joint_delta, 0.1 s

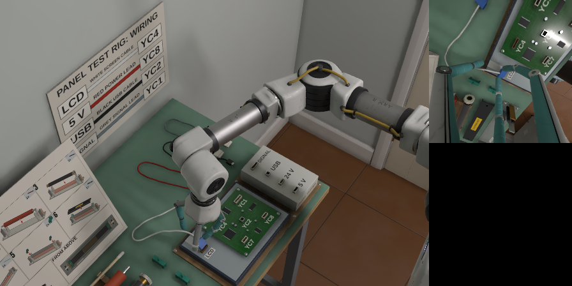R joints 84 20 -89 84 -101 87 77, 545 27 62, 8 -2 -100, -97 22 -8, 43, tips 0 -51 199, 14 3 201, -17 4 203. Torso joints 383. Base. Camera 142 731 1437, 29 -56 -78, -89 -46 0

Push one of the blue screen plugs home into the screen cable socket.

R525505462601408482603485t500499500i482500495m519498494 B500500500
